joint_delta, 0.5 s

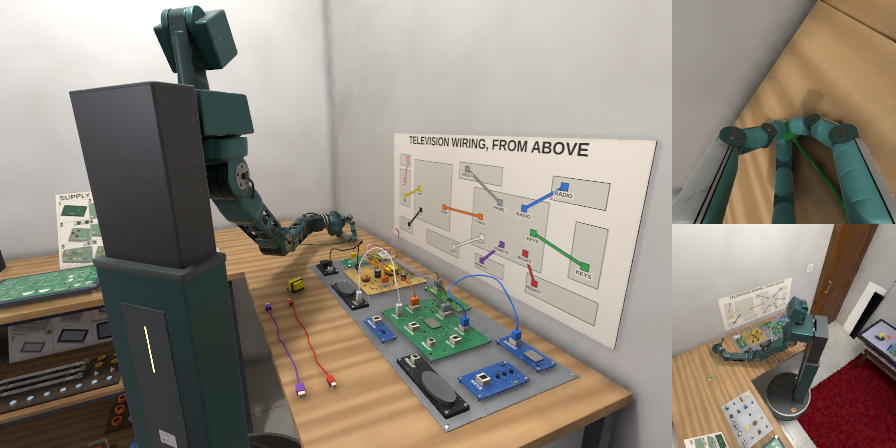R joints -8 40 53 -90 -43 -92, 788 -57 819, 63 -45 -63, -52 35 -77, 8, tips 0 -7 151, 13 8 151, -13 8 151. Torso joints 546. Base. Camera -535 -575 1294, 87 39 -28, 40 -92 -5

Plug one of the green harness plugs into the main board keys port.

R500497515508500491508t500501500i467482473m532482475 T547 B500500500
